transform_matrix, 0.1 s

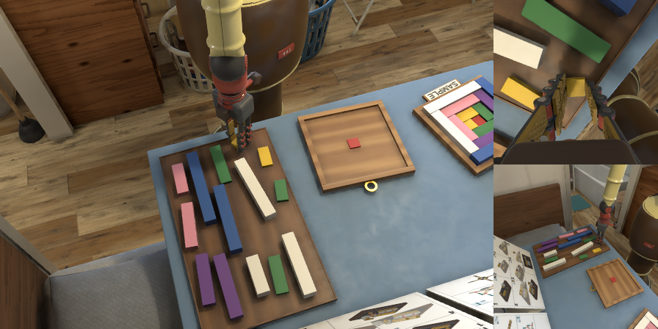R 330 -283 33, 0 0 -100, -98 -21 0, 28. Camera 966 -683 1046, -46 30 -84, 62 78 -6
matrix: 0.209 -0.978 -0.001 0.330 -0.978 -0.209 -0.002 -0.283 0.002 0.002 -1.000 0.033; gripper: 0.028

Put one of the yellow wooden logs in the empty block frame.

matrix: 0.209 -0.978 0.000 0.330 -0.978 -0.209 -0.003 -0.282 0.002 0.001 -1.000 0.038; gripper: 0.020
